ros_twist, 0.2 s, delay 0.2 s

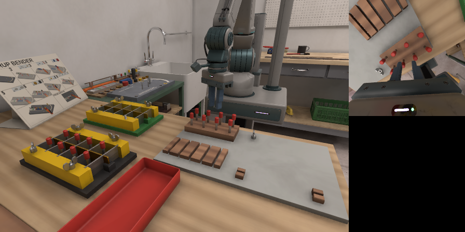R 373 -19 116, -1 0 -100, -51 -86 1, 27. Base. Camera 1043 167 371, -81 -43 -40, -46 89 -3

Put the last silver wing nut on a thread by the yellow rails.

twist: {linear: {x: 0.006, y: 0.127, z: 0.000}, angular: {x: -0.01, y: 0.00, z: 0.69}}
gripper: {position: 0.027}
cmd_vel: {linear: {x: 0.000, y: 0.000}, angular: {z: 0.00}}
